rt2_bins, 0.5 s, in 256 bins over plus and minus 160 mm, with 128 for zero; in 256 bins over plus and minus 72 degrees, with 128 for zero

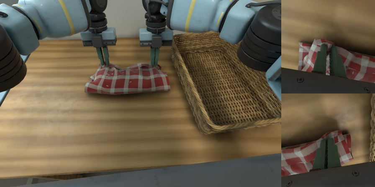R 607 -106 56, -25 1 -97, -7 -100 1, 2. L 629 87 57, -24 1 -97, -7 -100 1, 8. Base. Camera 204 -8 439, 56 -6 -83, -11 -99 0

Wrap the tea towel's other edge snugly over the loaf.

0 130 128 127 128 128 128 157 129 128 127 128 128 128 144 128 128 128
